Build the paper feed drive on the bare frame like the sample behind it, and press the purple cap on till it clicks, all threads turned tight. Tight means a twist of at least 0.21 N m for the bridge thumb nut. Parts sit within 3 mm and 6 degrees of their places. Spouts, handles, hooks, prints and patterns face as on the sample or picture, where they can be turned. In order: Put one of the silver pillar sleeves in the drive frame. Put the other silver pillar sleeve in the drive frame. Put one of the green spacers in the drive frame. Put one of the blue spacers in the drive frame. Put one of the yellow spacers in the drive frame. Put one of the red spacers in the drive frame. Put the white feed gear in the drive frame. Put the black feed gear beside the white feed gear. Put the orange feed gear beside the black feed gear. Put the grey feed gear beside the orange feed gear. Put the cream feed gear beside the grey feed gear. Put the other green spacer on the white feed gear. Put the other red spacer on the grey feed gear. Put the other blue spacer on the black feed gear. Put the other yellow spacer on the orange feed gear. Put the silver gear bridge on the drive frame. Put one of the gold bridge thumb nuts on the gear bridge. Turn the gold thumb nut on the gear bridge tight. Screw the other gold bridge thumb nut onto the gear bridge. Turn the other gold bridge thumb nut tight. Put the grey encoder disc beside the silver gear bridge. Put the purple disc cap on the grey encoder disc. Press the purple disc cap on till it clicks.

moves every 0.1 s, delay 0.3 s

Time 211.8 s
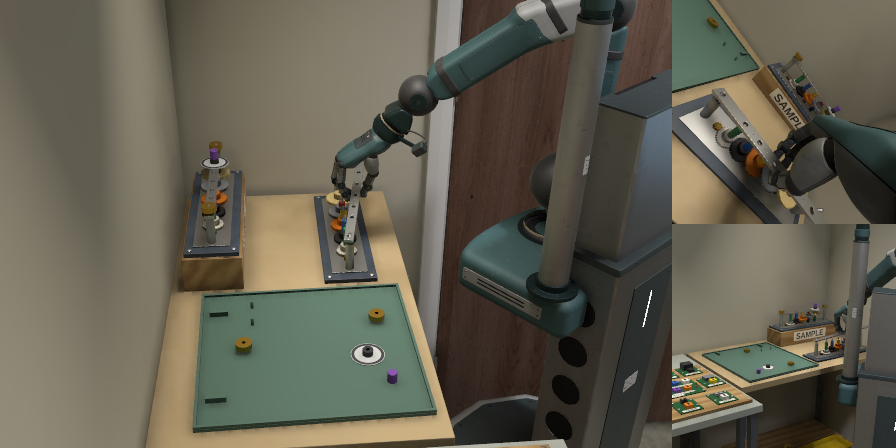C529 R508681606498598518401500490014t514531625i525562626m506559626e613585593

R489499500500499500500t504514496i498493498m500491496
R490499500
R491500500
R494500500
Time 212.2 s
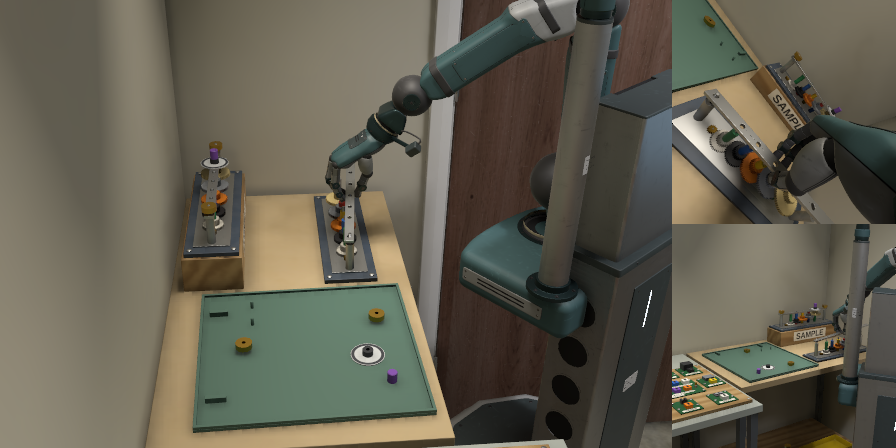C529 R504681606498598518401500490013t514531625i524561626m506559626e610585594

Ri499496498
hold
hold
R500502502500501500500
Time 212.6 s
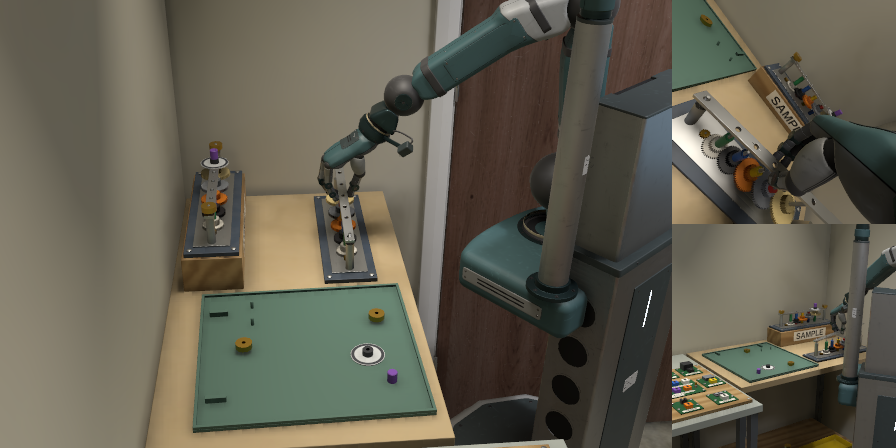C529 R501681605498598518401500489013t514531625i523560625m507559626e606585594

R500503502499502500500
R500504502498503500500
R500504502498503500500t505515495i500497499m498490495
R500503502498503500500
R500503501498503500500
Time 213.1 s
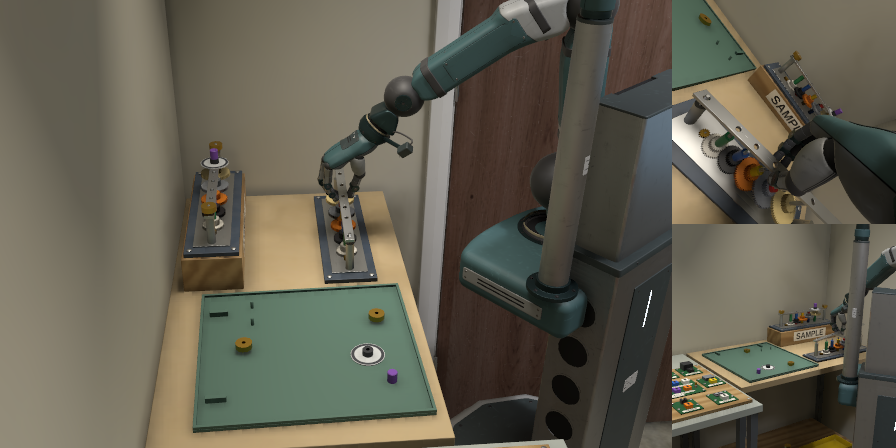C529 R501682606498598517401500489013t514531625i523560625m507559626e606585594

R500503501498503500500
R500503502499503500500
hold
hold
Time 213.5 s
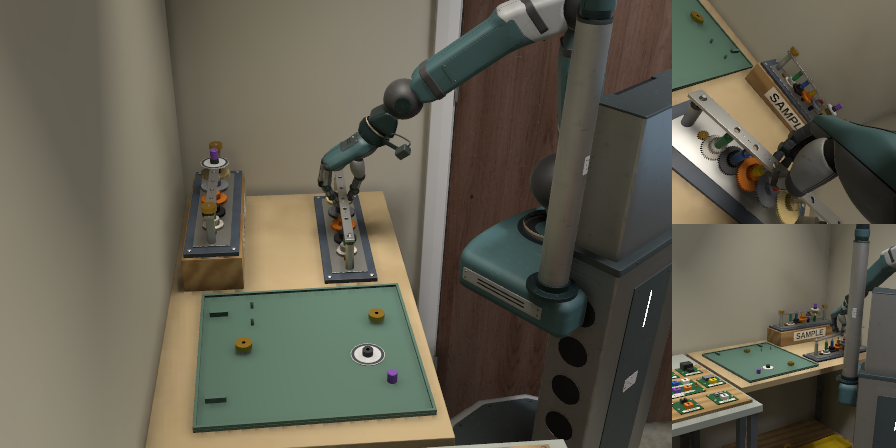C529 R501684606499599514400500494013t514531624i523559625m506559626e605585594

hold
Rt505515496i500499500
hold
hold
R500499502
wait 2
R500500501
hold
R500503501
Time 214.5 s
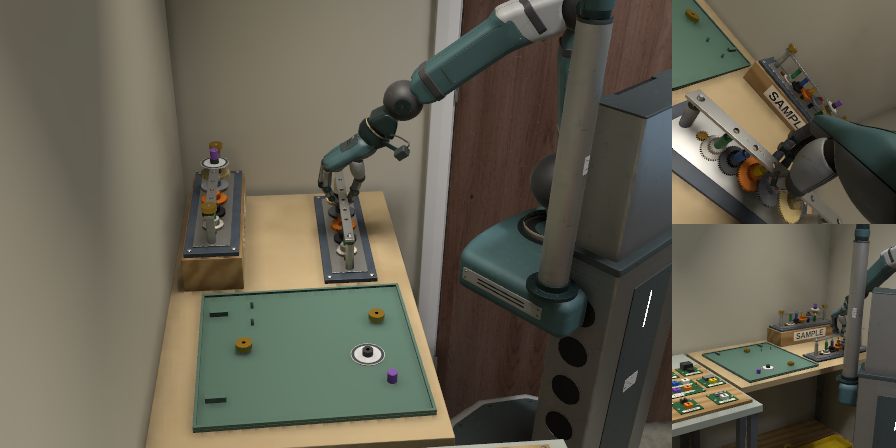C529 R501684606499599513400500496013t514531625i524560625m506559626e604585594

R500506501
R500507501
R500507501
R500507501
R500507501500500500500t503512497m500492496
Rt501504499i500499500m500497499
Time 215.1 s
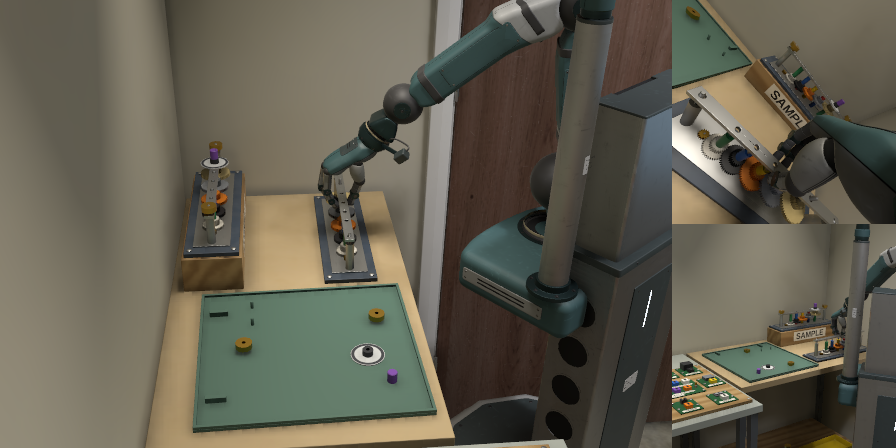C529 R501686606499599513400500496013t514531625i524560625m506559626e603585594

R501502501t500499500i500501500m500501500
Rt500497500i500504500m499503500
Rt500495500i500506500m499505500
Rt501494499i500507500m500510499
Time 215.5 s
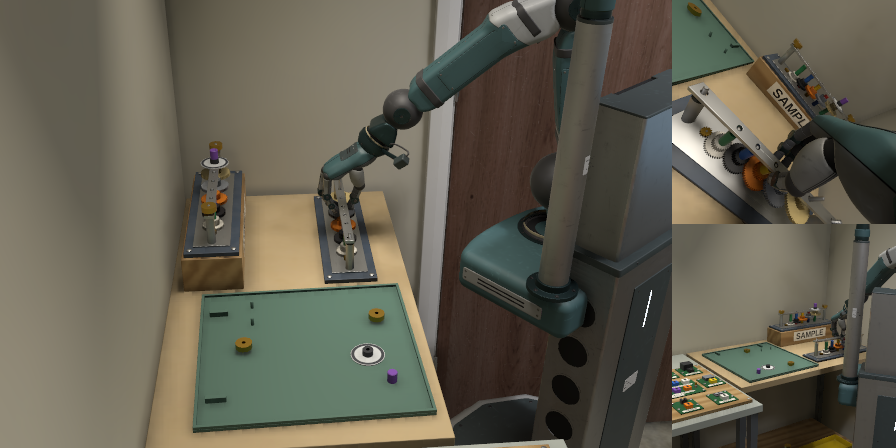C529 R501689606499599513400500496014t514531625i524560625m506559626e601585595

Rt501496500m501508500
Rt501499500m501504500
hold
hold
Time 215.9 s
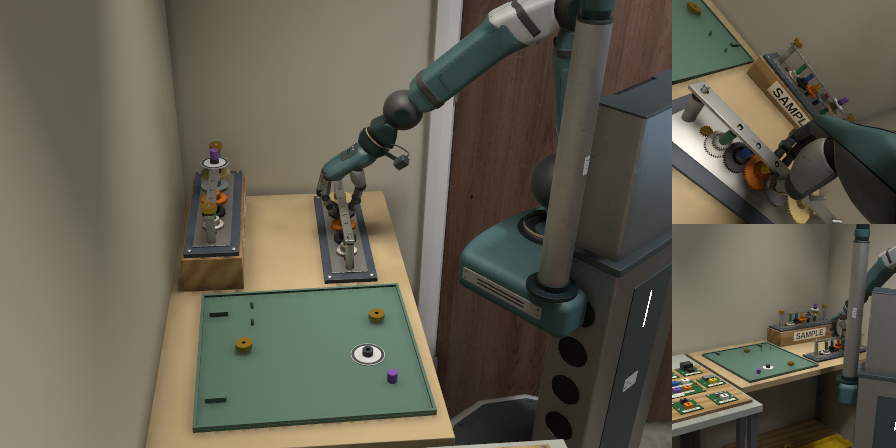C529 R501689606499599513400500496024t514526624i524565625m505565626e601585595

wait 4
Rt500506500i500497501m500494500
hold
Rt500506500i500496501m500494500
Rt500505500i500494500m500494500
Rt501500500i500493500m500494500
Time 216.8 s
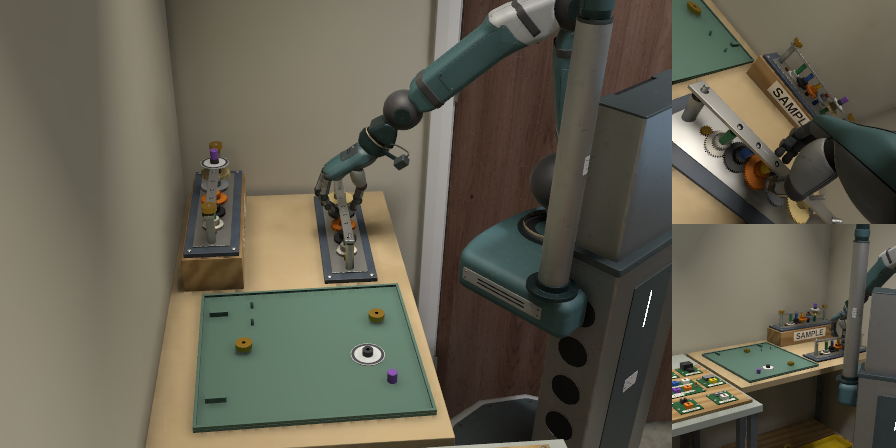C529 R501689606499599513400500496027t515526625i524567625m506568626e601585595

Ri500493499m500499499
Rt500500499i500493499m500500499
Rt500506499i500498499m500497499
Rt501512497i499497498m500494498
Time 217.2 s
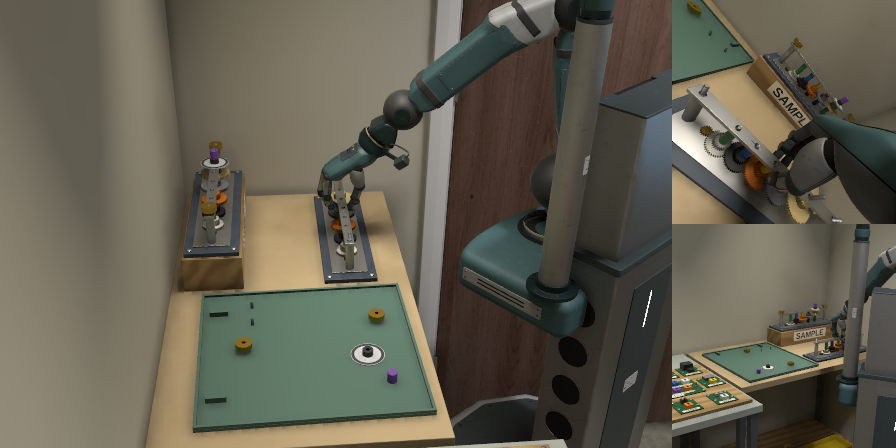C529 R501689606499599513400500496016t515530625i524561626m507561626e601585595

Rt501517496i499495498m499492498
Ri499494498m499493497
R501500500i499493498
R501501500m500492497
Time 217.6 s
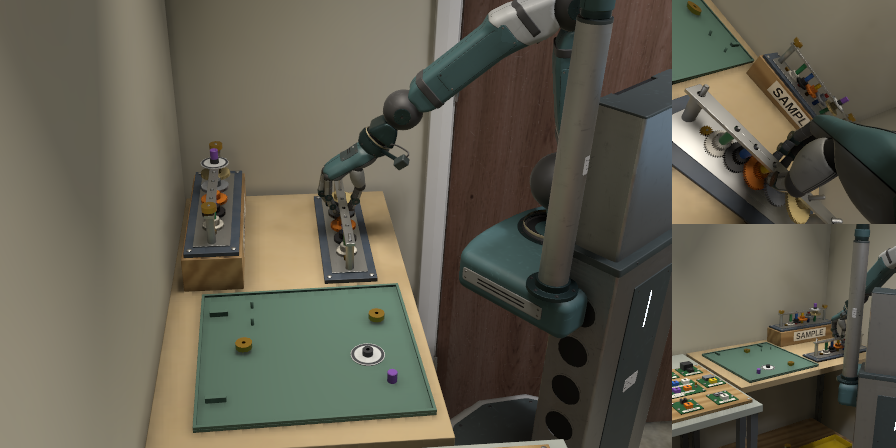C529 R501689606499599513400500496014t515530625i524559625m507560625e601585595

R500503500
R500503500t501507498i499497499m500496498
Rt500501500i500501500m499500500
Rt500498500i500503500m499503500
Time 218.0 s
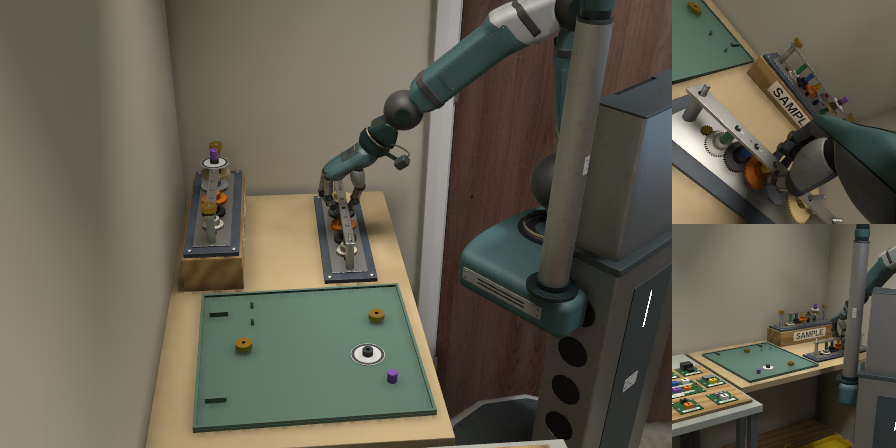C529 R501689606499599513400500496013t515531625i524559625m506559626e601585595

Rt500496500i500505500m500505500
Rt500493500i500509500m500509500
hold
Rt500498500i500505500m500504500
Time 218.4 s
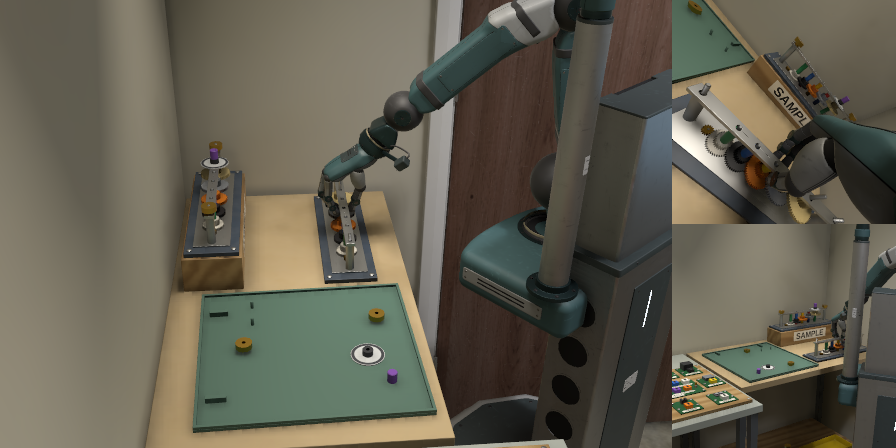C529 R501690606500599513400500496017t515529625i524561625m506561626e601585595

Ri500501500
hold
hold
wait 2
R500491500
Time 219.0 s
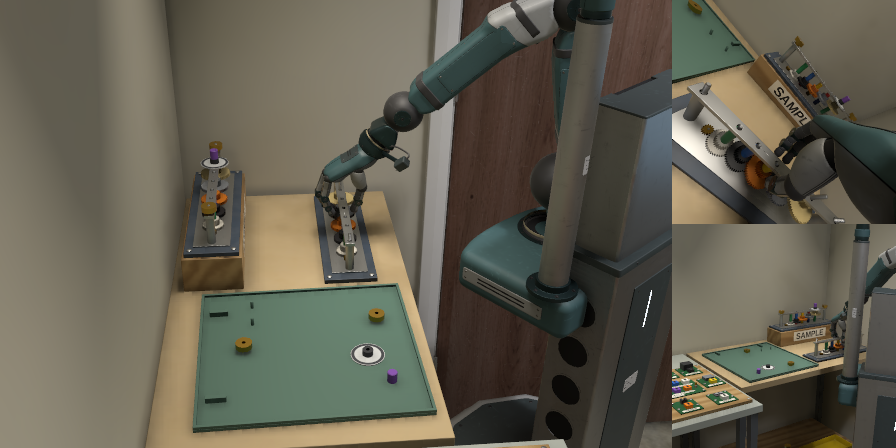C529 R501690606499599513400500496029t515525625i524568626m506569626e601585595

R500483499t500497500i500504500m500504500
R497480492499498500500
R493482483499496500500
R487491471499494500500
R482500461498492500500
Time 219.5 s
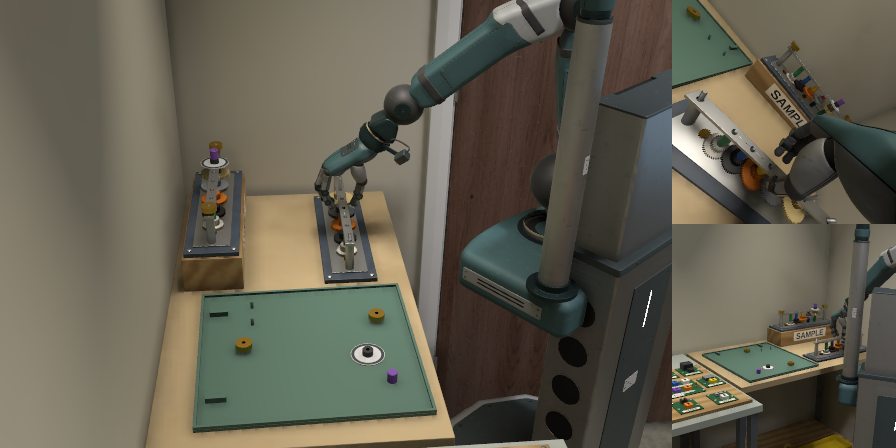C529 R501686606499599513400500496029t515524625i524569626m506569626e603585594

R479506454498491500500
R479507450498491500500
R479506449498491500500
R478506448498491500500
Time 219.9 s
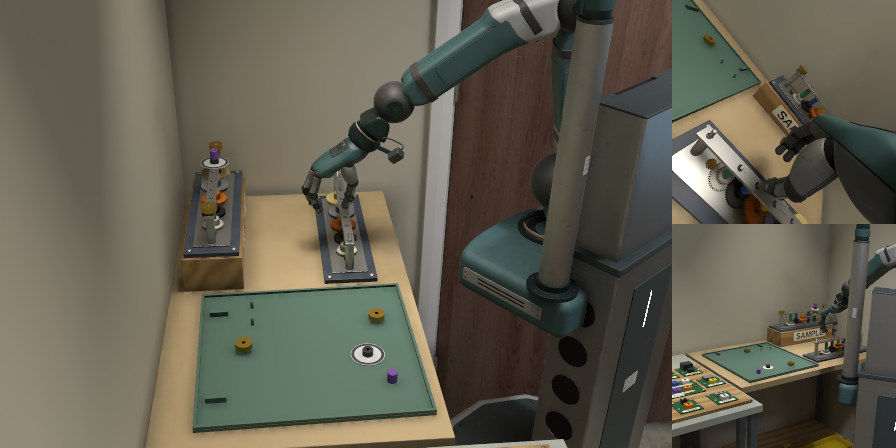C529 R495682593498599511401500486035t515522625i524572626m506573626e601585594

R478507448497492500500
R479507448497493500500
R479506448497493500500
R479506448498493500500
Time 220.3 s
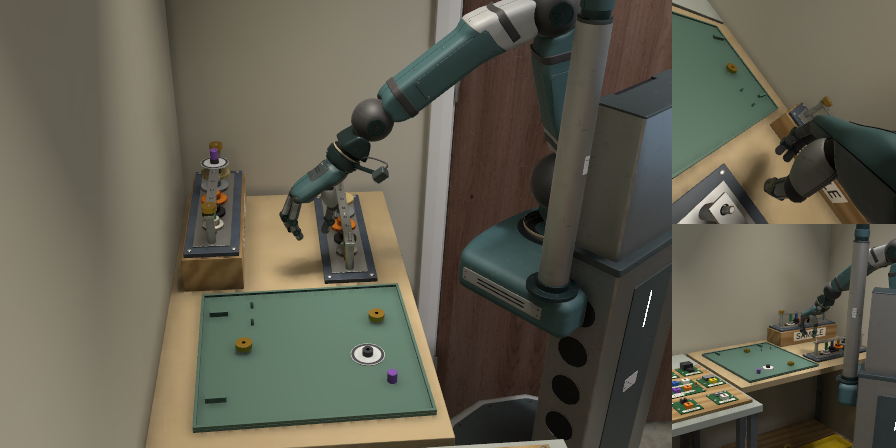C529 R486685572498600509404500473035t515522625i524572626m506573626e589586592

R479507449498494500500
R479507449497495500500
R479506449497495500500
R479506449498495499500
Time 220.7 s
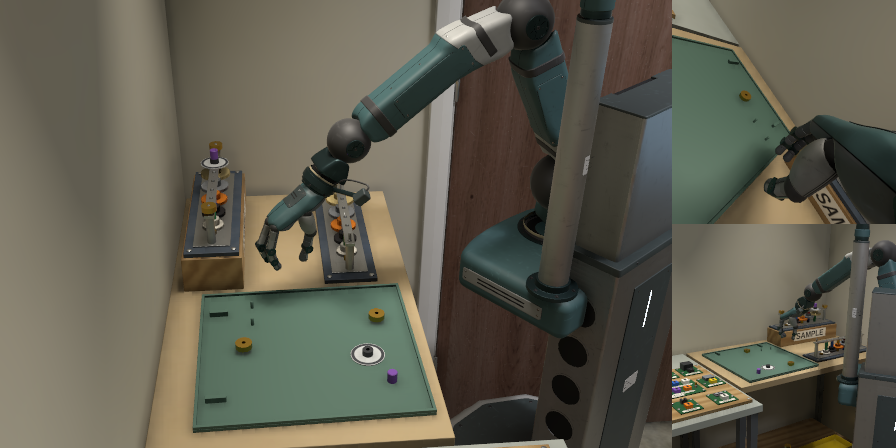C529 R476688551498600506407500463035t515522625i524572626m506573626e577590586

R479507450498496499500
R479507451498497500500
R481507456498497500500
R485507465498498500500
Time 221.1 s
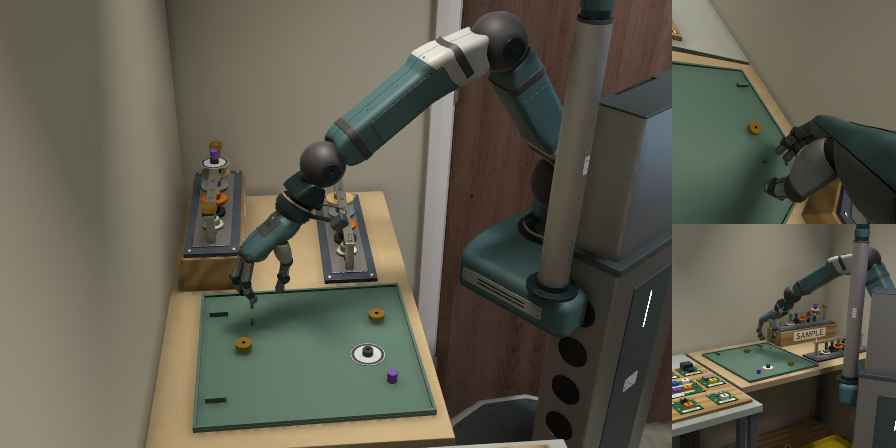C529 R467691531499600503410501457035t515522625i524572626m506573626e565597577

R491510478
R497512490
R500508497
R500503499
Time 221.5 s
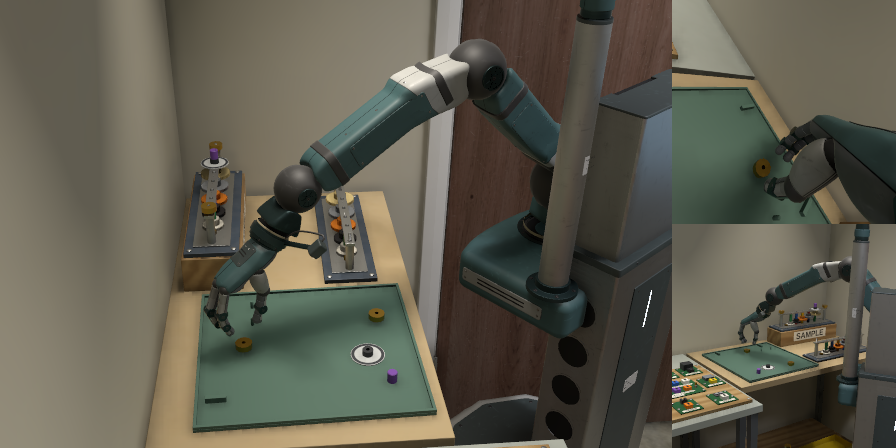C529 R459694514500600501411501454035t515522625i524572626m506573626e556606569

hold
R500500500
R501501500
R503505501
R504510501500499500500
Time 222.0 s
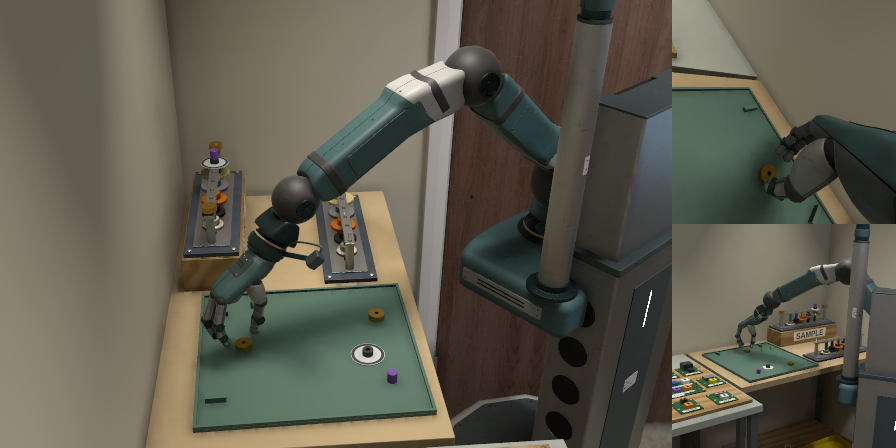C529 R459697512500600500411500454035t515522625i524572626m506573626e554608567

R503512501
R502512500
R501507500500500500500
R500502500
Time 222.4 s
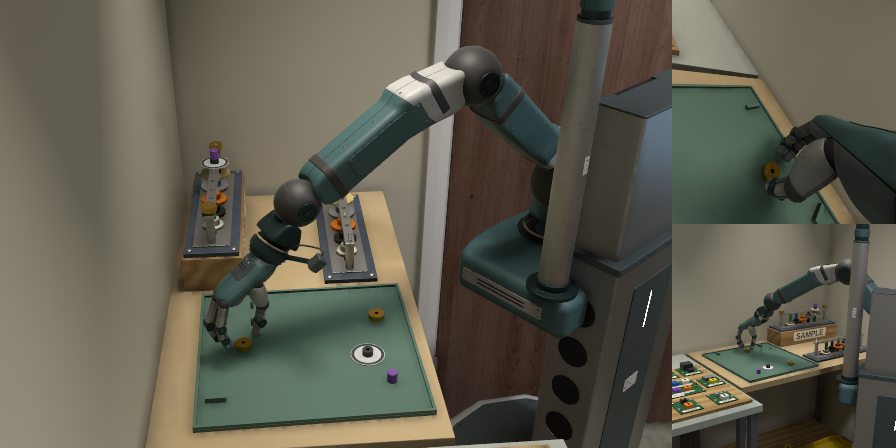C529 R460699513500600500412500453035t515522625i524572626m506573626e554608567

hold
Rt501507500i500494500m500494500
hold
Rt500507500i500494500m500494500
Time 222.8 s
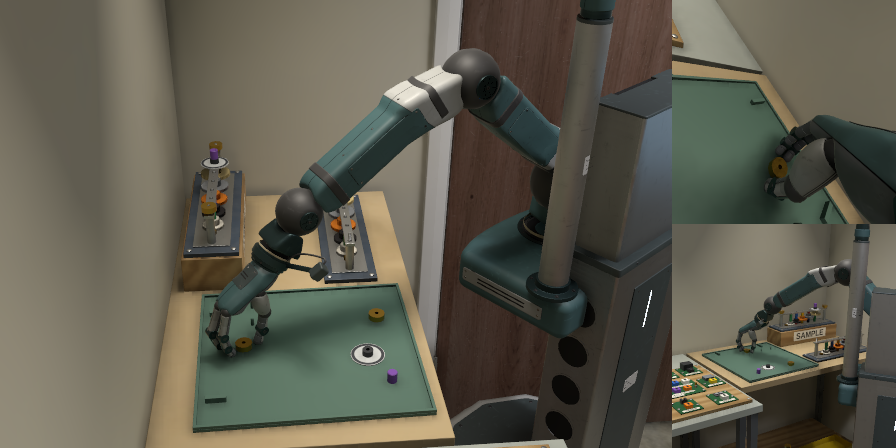C529 R460702513500600500412500453035t515522625i524572626m506573626e553609566

Rt500506500i500494500m500494500
Rt500505500i500494500m500494500
Rt500500499i500494500m500499500
Rt500505498i499498499m500498498
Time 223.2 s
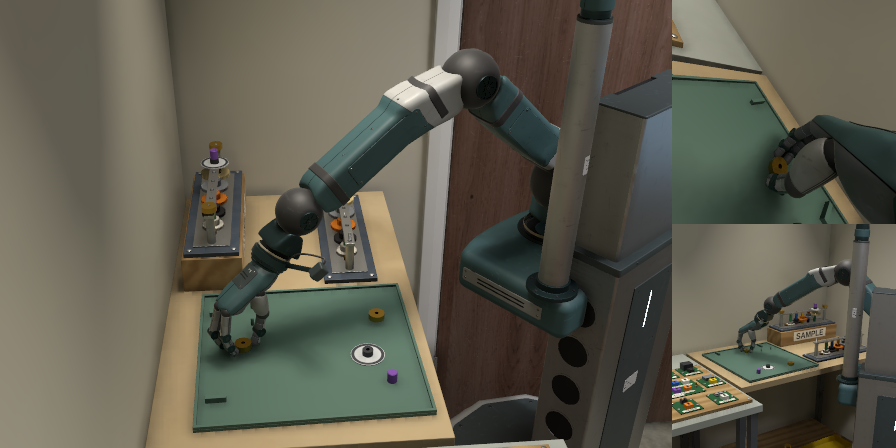C529 R460702513500600500412500453023t515528625i524566626m506567626e553609566

Rt501510497i499498499m500497498
Rt501512497m500496498
Rt501510498i499497499
hold
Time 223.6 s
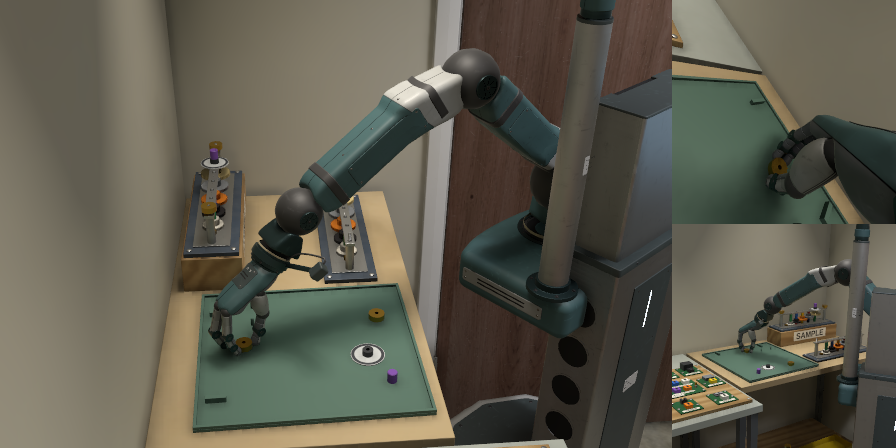C529 R460702513500600500412500453021t515528625i524563626m506565625e553609566

hold
R501491503
R502483507500501500500
R506480520500503500500
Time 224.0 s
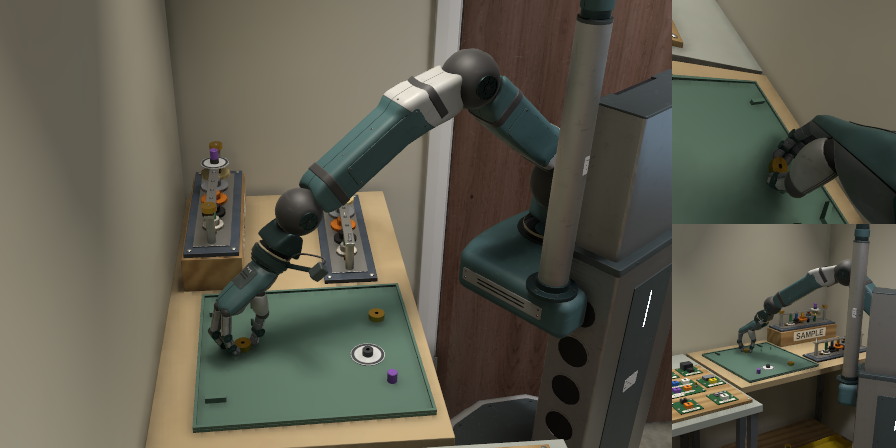C529 R460702513500600500412500453020t515530624i524564626m506565625e553609566

R510484533500505500500
R513486544500506500500
R515489550500507500500
R515490553500508500500t500510497i499495498m500495498
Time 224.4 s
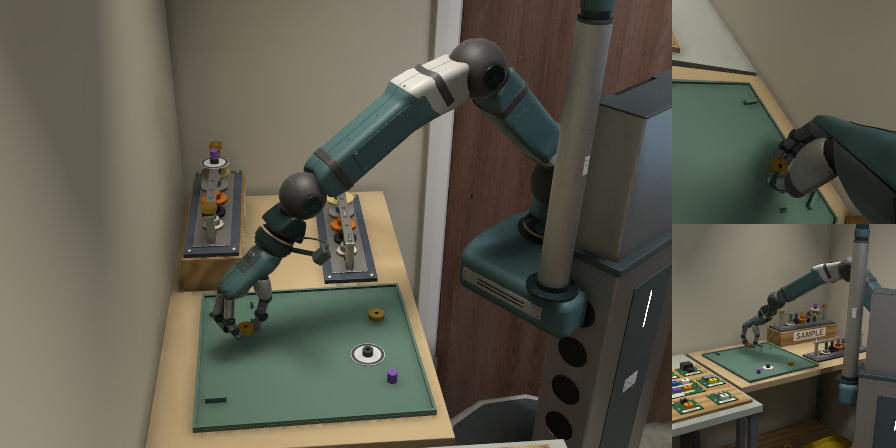C529 R462696518500600500410500456020t515530625i524564626m506565625e556605569

R515491554501508499500t500511497m500494498
R515490554501508499500t500512497i499494498
R515490555500509500500
R515490555500510500500
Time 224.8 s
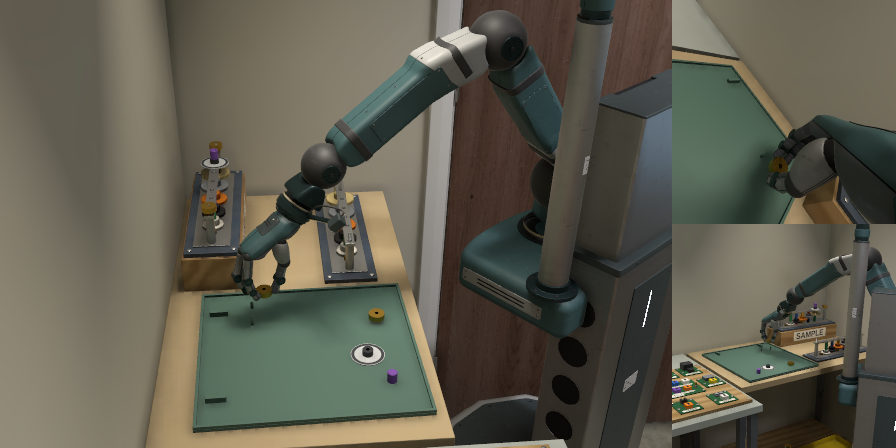C529 R468691539499600499406499466020t515530624i524564625m506565625e565596578

R515491555500510499500
R515491555501510499500
R515491555501511499500
R515490555500511500500
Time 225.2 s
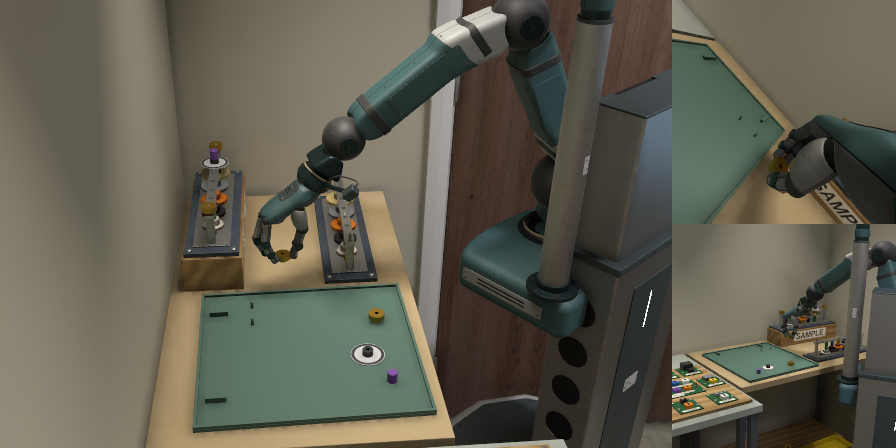C529 R475687561499600499402499479019t515530624i524564625m506565625e576590587

R515490556501512500500
R515491556501512499500
R515491556501513499500
R515490556500513500500
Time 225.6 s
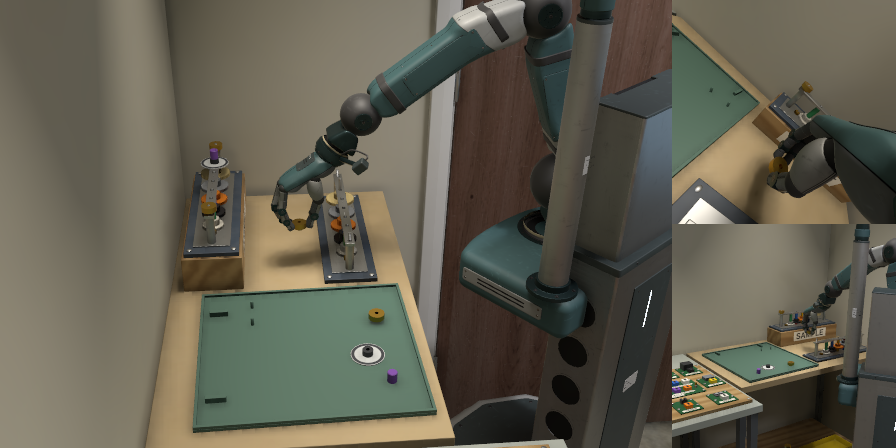C529 R482683583499600500400499495019t515530624i524564625m506565625e586587592

R516490557501513500500
R515490557501513499500
R515491557500514499500
R516490556500514500500
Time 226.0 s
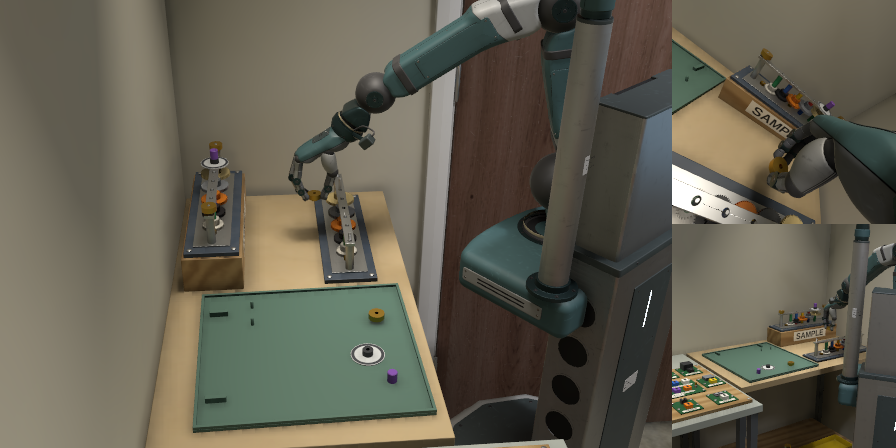C529 R489679605499600500401499514019t515530624i524564625m506565625e594585595

R516491555501513500500
R513497547501511500500
R510504537501508500500
R506511523501505500500
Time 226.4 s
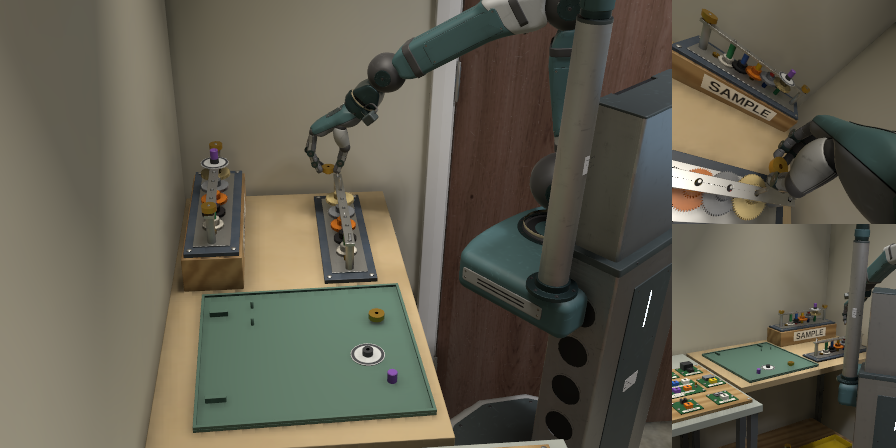C529 R495676627500600499406500533019t515530624i524564625m506565625e599585596

R503515511t501510497i500496499
R501511505t500509498m500495498
Rt500508498
Ri499497499
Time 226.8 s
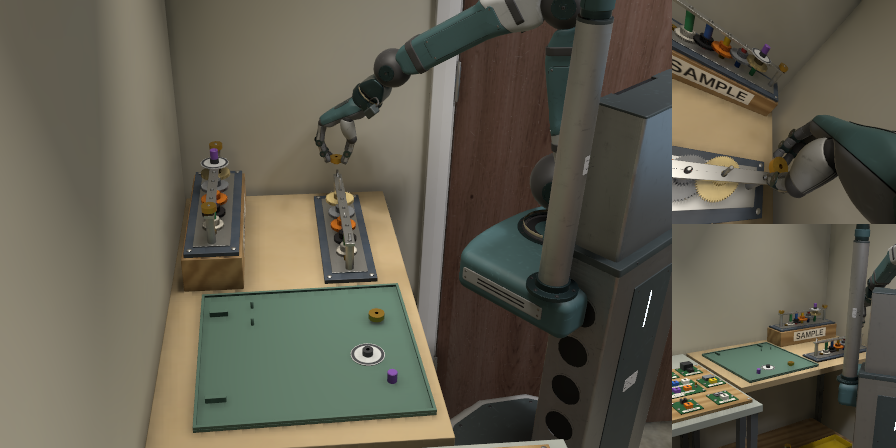C529 R499678640499600500409500542019t515530624i524564625m506565625e598585598

Rm500495499
hold
R501501500
R501503500
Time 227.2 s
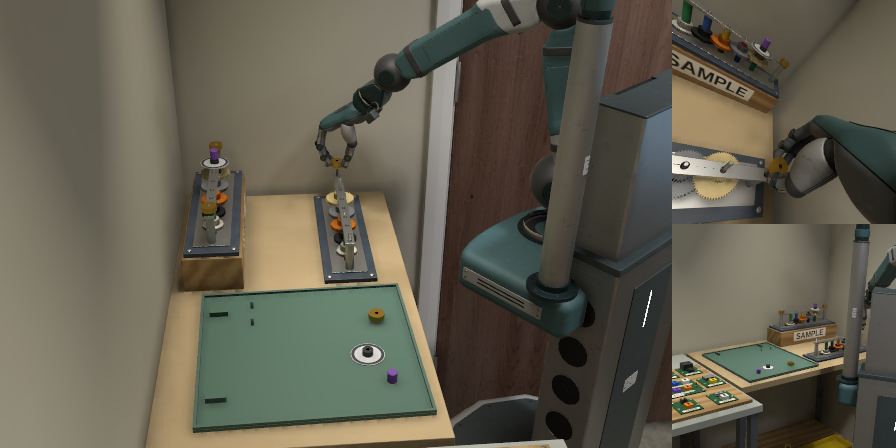C529 R499680640500600500409499543020t515530625i524564625m506565625e597585598

R501504500
R500504500
R500504500
R500504500
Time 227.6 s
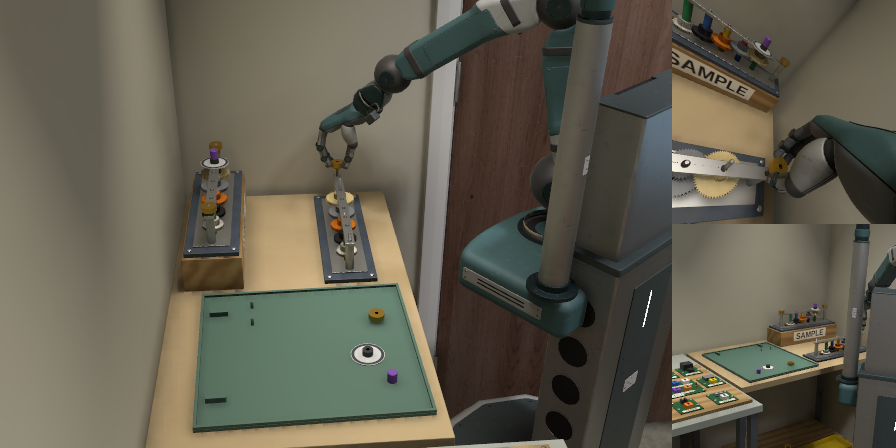C529 R499681640500600500409500543020t515530625i524564625m506565626e596585598

hold
hold
hold
R500504500
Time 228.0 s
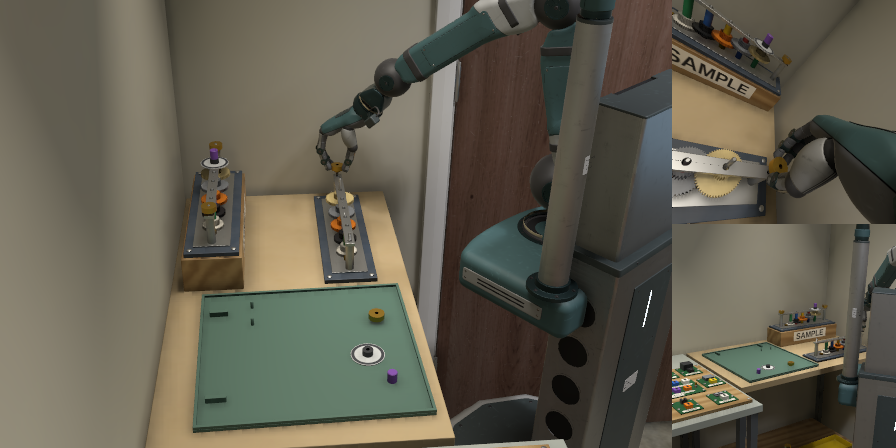C529 R499683640500600500409499543020t515530625i524564625m506565626e596585599

R500508500t501506499i500497500m500496499
R500506500t500502500i500499500m500499500
Rt500499500i500501500m500501500
Rt500497500i500504500m500504500
Rt500496500i500505500m500505500
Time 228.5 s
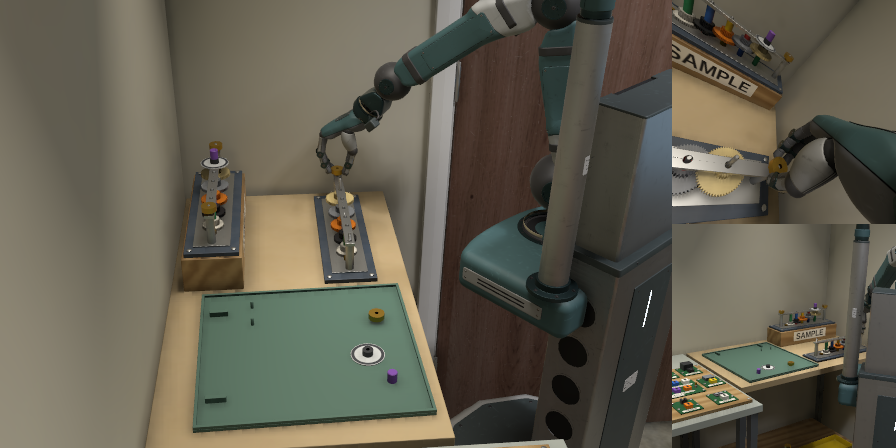C529 R499685640500600500409499542020t515529625i524564625m507565626e595585599

hold
Rt500497500i500502500m500502500
Rt500499500
Rm500499499
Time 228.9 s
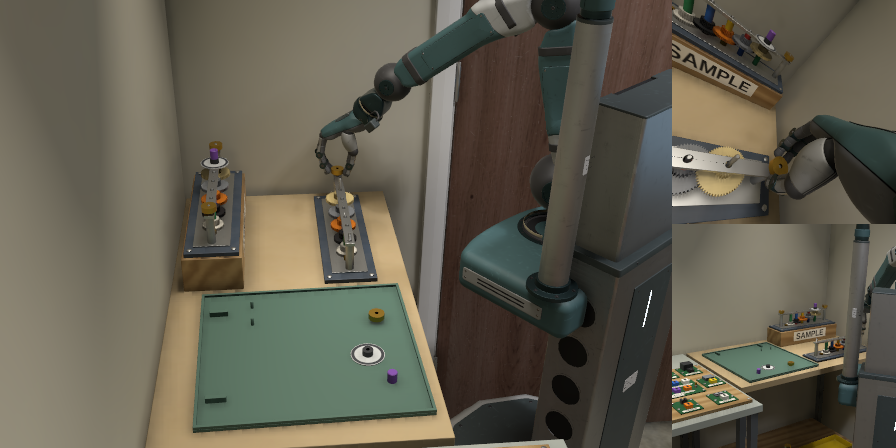C529 R499685640500600500409499543028t515526625i524568625m507569626e594585599

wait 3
R500499499504494498500
R499499498508487496500
R499499498510485496500
R498500498510485497500
R492500495506489499500
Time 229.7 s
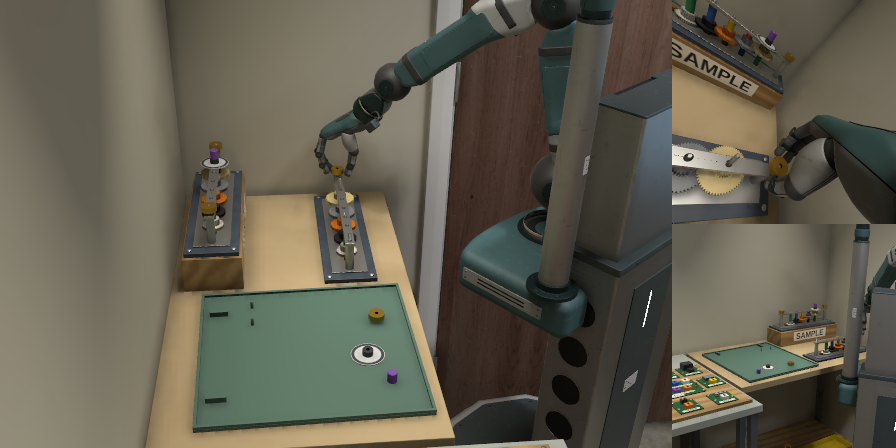C529 R499685640501600502408500540030t515524625i524569625m507569625e594585599

R485501492502494500500
R484501492500497500500t500501499
R486500495500498500500
R487500501t500508498
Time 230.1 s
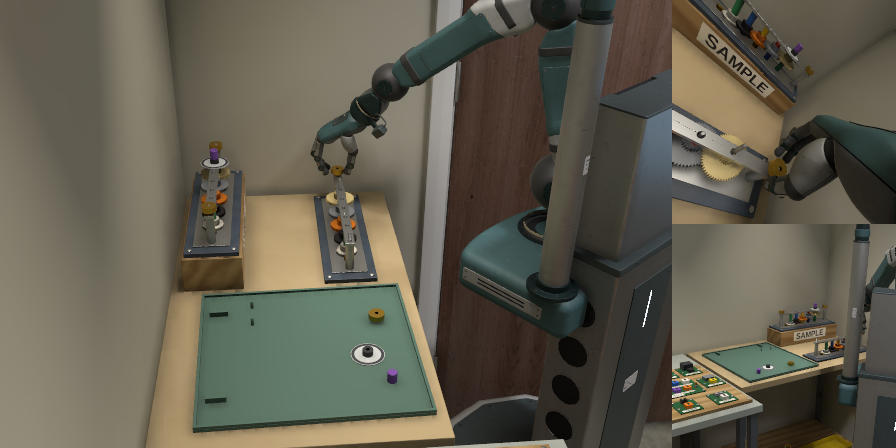C529 R498685640503599516402500520030t515524625i524569625m507569625e594586599

R488500506t499510498
R492500511500502501500t496511498
R496500514500503501500t493511498
R500500515500503500500t490510499
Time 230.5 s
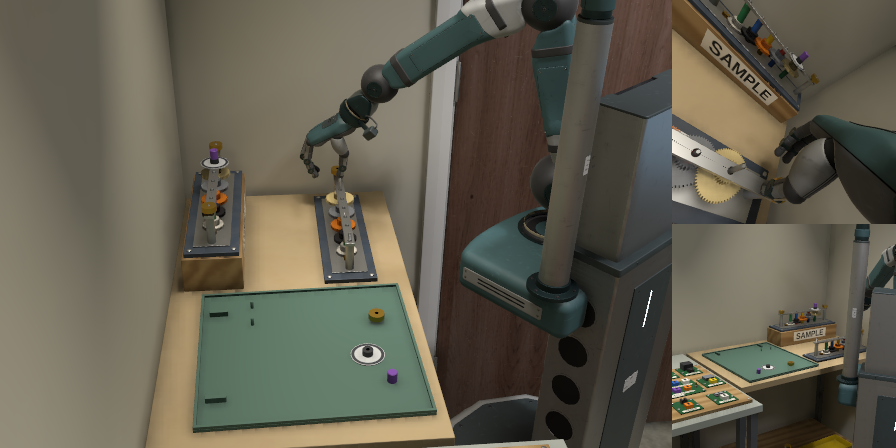C529 R492685638503599516401500517036t518517625i524569625m507569625e590586600

R504501515500503500500t488508499
R510502511500502500500t486499501
R512502504t486493501
R512501497t489490502
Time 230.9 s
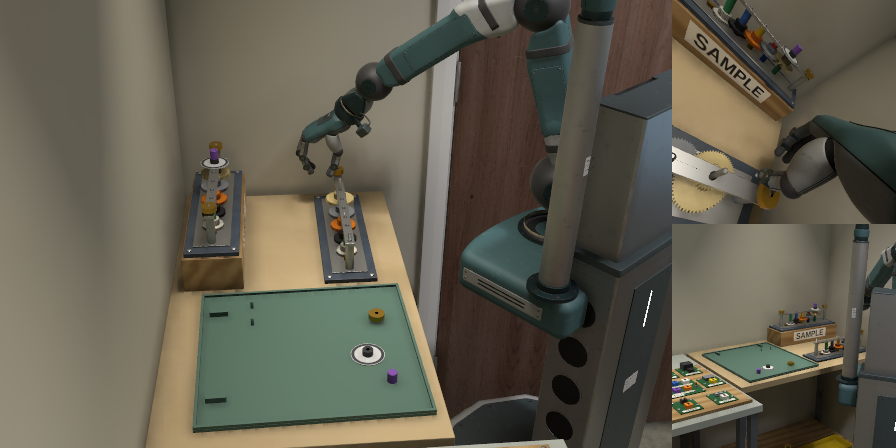C529 R490684642503599515402500520022t527531622i524569625m507569625e587587602

R511501493t493488502
R508500490500499500500t499489502
R503500488500498500500t502492502
R498501486500497500500t505494501
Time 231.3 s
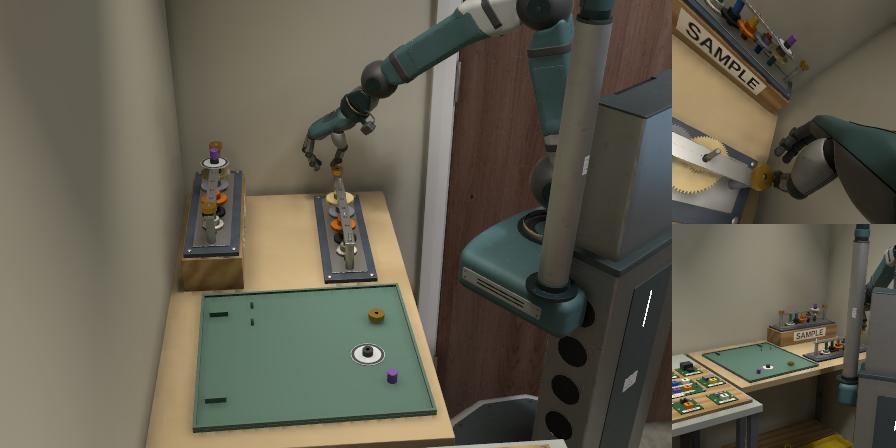C529 R494685645504599516403500523021t509533622i524569625m507569625e590586602

R495500487500497500500t508497501
R491500490500497500500t511501501
R488500495t512506500
R487500501t510510500
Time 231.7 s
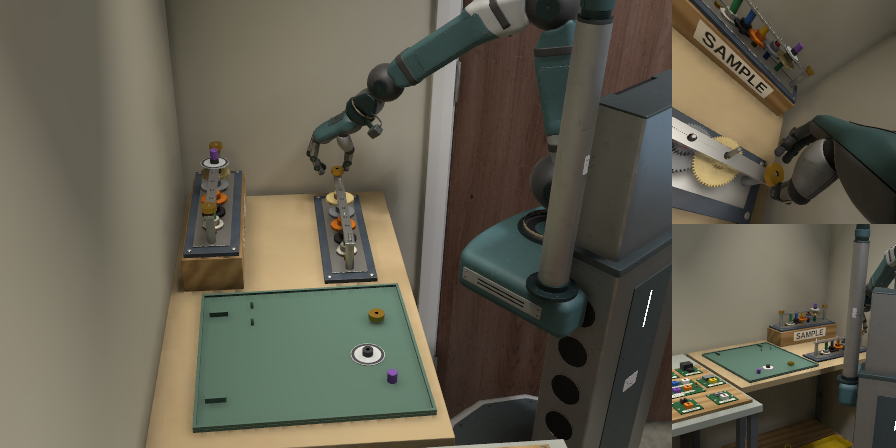C529 R496685640503599516402500520035t504519624i524569625m507569625e592586600

R488500506t506513499
R492500510500502500500t501514499
R496500513500503501500t497513498
R500501515500503501500t494510498
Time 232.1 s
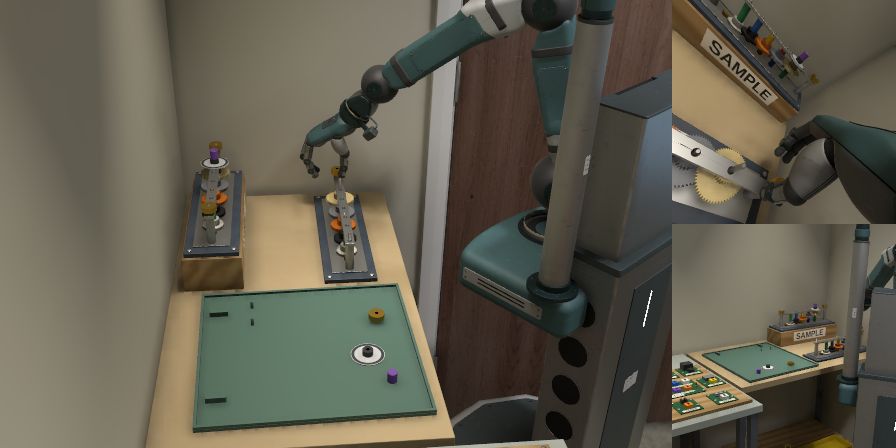C529 R492685638503599516401500517040t518514625i524569625m507569625e589586600

R505501515500503500500t492505499
R510501511500502500500t490497501
R512501505500502500500t487491502
R512502499t488487503
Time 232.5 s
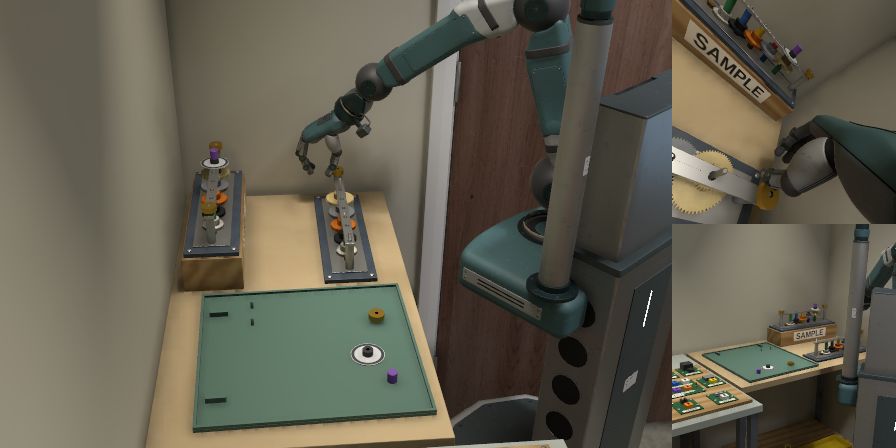C529 R490685642503599516402500520021t527532623i524569625m507569625e587587602

R511502493500499500500t490484503
R508502489500498500500t496483503
R505501486500497500500t501485503
R500501486500497500500t506489502
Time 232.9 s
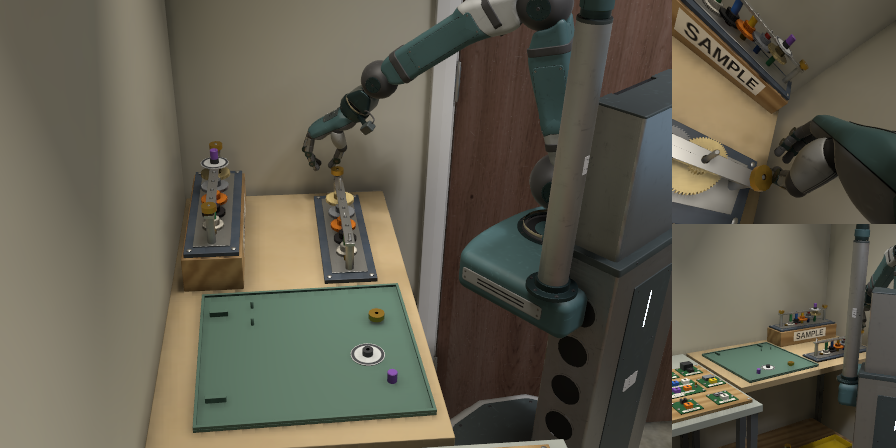C529 R494685645504599515403500523017t512537621i524569625m507569625e589586602

R495500487500497500500t509495501
R490500491500498500500t510500501
R488500495500498500500t507504500
R488500500t506508500
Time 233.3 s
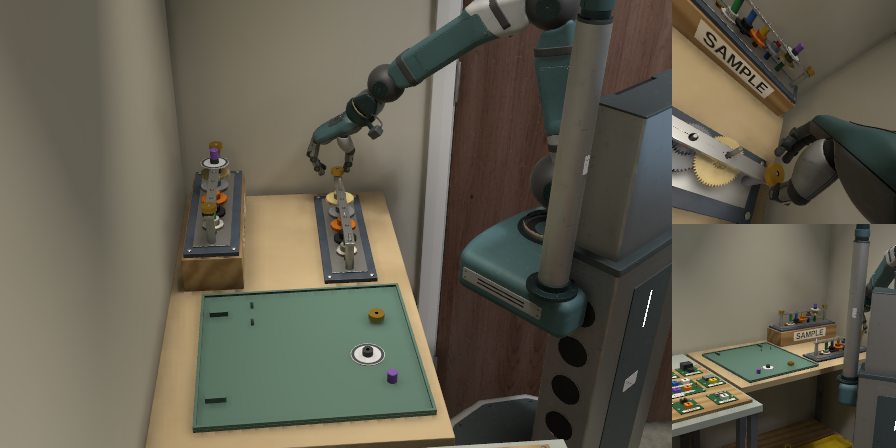C529 R496685640503599516402500519037t506517625i524569625m507569625e592586600

R489500505500501500500t504511499
R493500511500502500500t501513499
R496500514500503500500t497514498
R500501515500503500500t494513499
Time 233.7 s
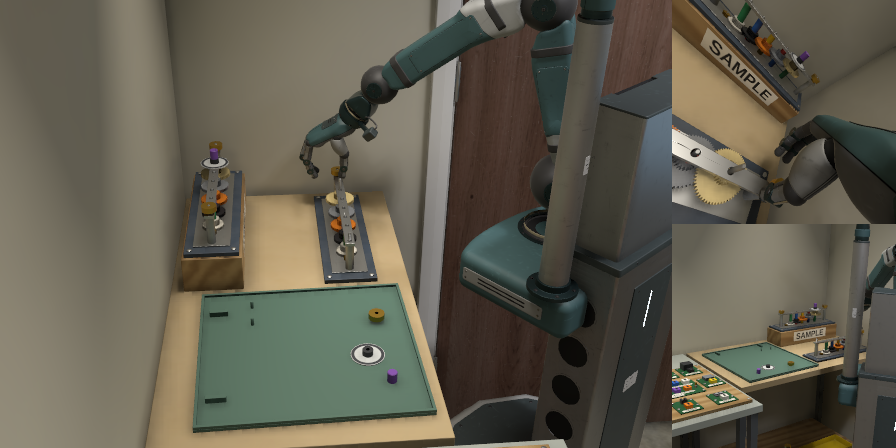C529 R493685638503599516401500516042t516512625i524569625m507569625e589586601

R504501515500503501500t488512499
R508501512501502501500t481510499
R512502507501501500500t478500500
R513503499t483491502
